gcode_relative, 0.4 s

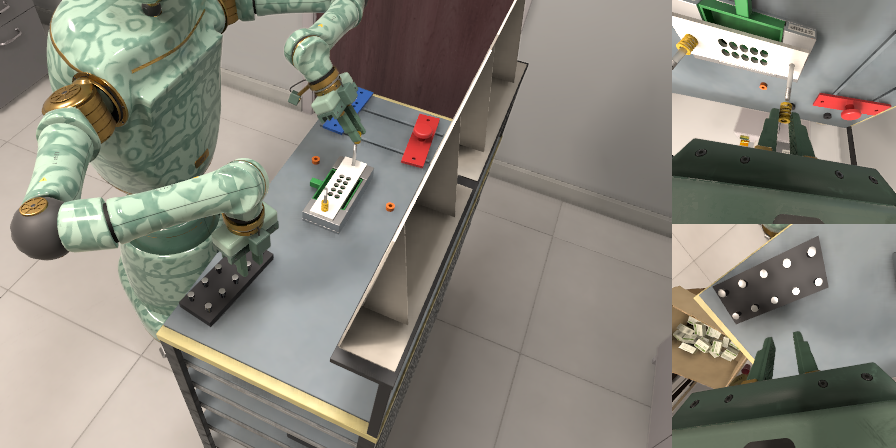R 486 -310 128, 0 0 -100, 29 96 0, 27. L 529 88 149, 60 0 -80, 0 100 0, 16. Base. Camera 845 -808 984, -23 59 -77, 91 41 4

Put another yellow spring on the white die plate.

T2 G91 G1 X-2.3 Y-0.2 Z-4.9 A-0.5 B0.2 C0.0 S11.7
